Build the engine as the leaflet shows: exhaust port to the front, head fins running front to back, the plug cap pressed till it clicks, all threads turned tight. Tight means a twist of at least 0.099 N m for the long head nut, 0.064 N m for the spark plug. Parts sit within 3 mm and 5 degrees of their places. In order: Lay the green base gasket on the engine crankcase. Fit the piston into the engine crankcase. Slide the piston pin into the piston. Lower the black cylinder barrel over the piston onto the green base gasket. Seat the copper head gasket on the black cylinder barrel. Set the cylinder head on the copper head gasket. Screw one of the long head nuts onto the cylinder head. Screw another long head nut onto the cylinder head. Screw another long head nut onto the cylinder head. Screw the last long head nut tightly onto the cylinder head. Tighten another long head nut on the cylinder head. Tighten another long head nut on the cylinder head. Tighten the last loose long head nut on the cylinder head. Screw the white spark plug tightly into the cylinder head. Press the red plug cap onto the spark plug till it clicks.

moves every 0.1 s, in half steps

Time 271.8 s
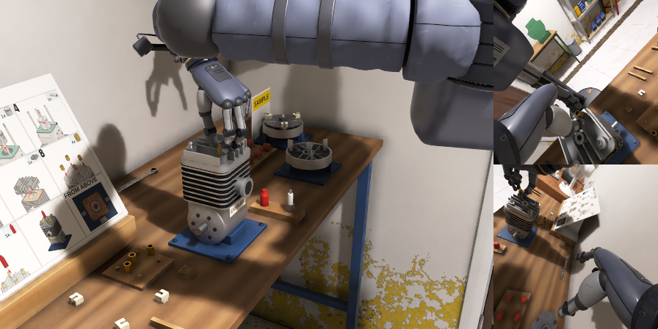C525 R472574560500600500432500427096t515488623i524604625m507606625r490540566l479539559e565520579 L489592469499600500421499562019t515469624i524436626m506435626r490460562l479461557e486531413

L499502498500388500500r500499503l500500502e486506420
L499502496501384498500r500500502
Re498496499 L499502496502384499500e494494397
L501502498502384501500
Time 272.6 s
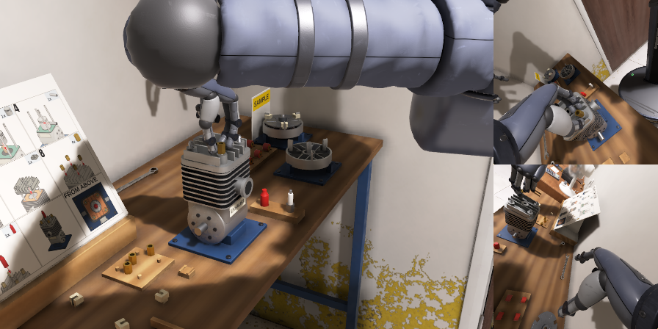C525 R472573560500600500432500427096t515488623i524604625m507606625r490540566l479539559e565520579 L488592468500600499446499416018t515469625i524436626m506436626r490460566l478461559e487527374

L502502499502422501500e517426469
L504504501502440501500e516422494
L501502502500450500500
L500502500500454500500
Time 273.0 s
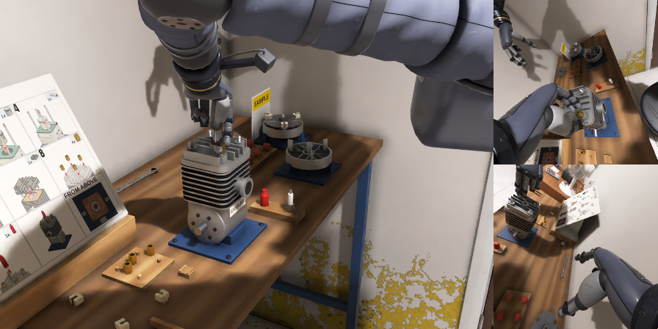C525 R472574560500600500432500427096t515488623i524604625m507606625r490540566l479539559e565520579 L489592468500600499492499400018t515469625i524436626m506436626r490460566l478461559e490512372

L501500498500454500500e514438518
L504502499501452498500e505480503
L504504501501448498500e494532484
L500504500500444500500e487560478
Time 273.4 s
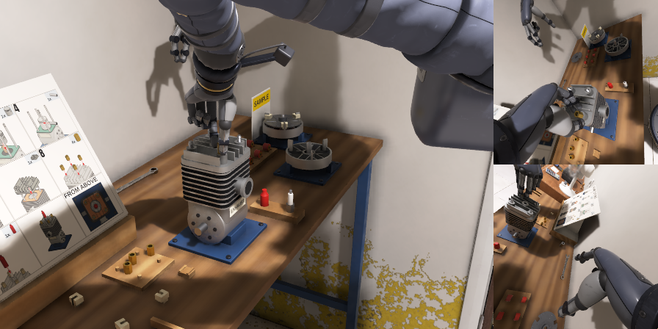C525 R473573560500600500432500427096t515488623i524604625m507606625r490540566l479539559e565520579 L490592468501600499527499404018t515469625i524436626m506436626r490460566l478461559e490509373

L496500499500442500500
L498500499500430500500
L501502502499412502500
L503502505499396502500e482510582
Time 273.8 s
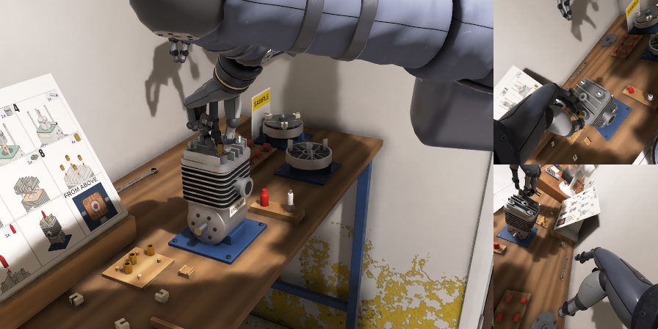C525 R472573560500600500432500427096t515488623i524604625m507606625r490540566l479539559e565520579 L489592468501600500572499431018t515469625i524436626m506436626r490460566l478461559e487517377

L501502504500388500500
L499504502500384500500e491506610
L502504501498384499500
L502502501498384499500e504518600
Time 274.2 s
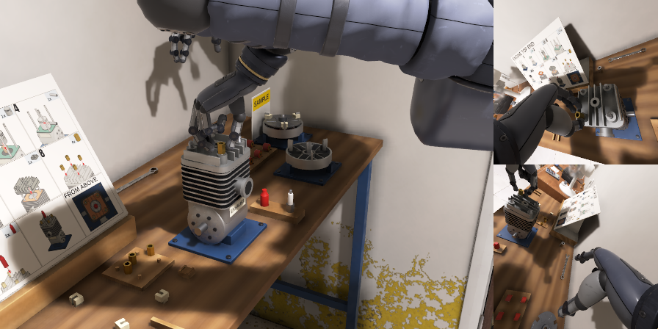C525 R472574560500600500432500427096t515488623i524604625m507606625r490540566l479539559e565520579 L489592468500600501600500508018t515469625i524436626m506436626r490460566l478461559e485521398

L502504501498384499500e511502590
L502504501498402499500e516480573
L502502501498446499500
hold
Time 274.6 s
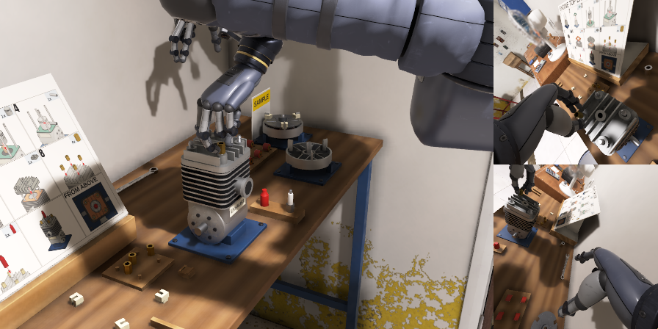C525 R472574560500600500432500427096t515488623i524604625m507606625r490540566l479539559e565520579 L489592469500600501573500568018t515469625i524436626m506436626r490460566l478461559e487520413

hold
L501502498
hold
hold
